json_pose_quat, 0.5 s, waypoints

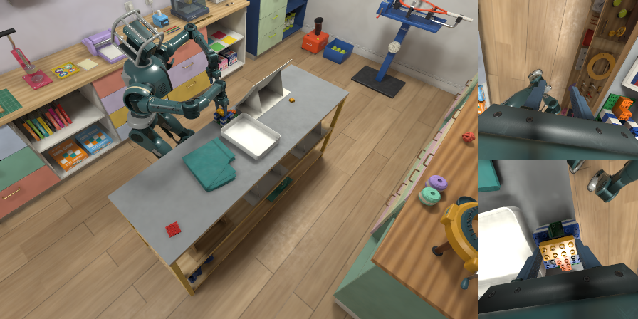R 468 -16 904, -1 2 -100, -78 63 2, 62. L 385 259 908, 0 -1 -100, 78 -63 0, 48. Base. Camera 677 -1327 2114, -4 60 -80, 100 7 1
{"right": {"position": [0.468, -0.016, 0.904], "rotation": [0.000, -0.430, 0.903, 0.010], "gripper": 0.062}, "left": {"position": [0.385, 0.259, 0.908], "rotation": [0.003, 0.902, 0.432, -0.004], "gripper": 0.048}, "base": [0.000, 0.000, 0.000]}

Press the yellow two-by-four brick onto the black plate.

{"right": {"position": [0.467, -0.016, 0.897], "rotation": [0.003, -0.429, 0.904, 0.003], "gripper": 0.054}, "left": {"position": [0.385, 0.259, 0.909], "rotation": [0.001, 0.902, 0.432, -0.004]}, "base": [0.000, 0.000, 0.001]}
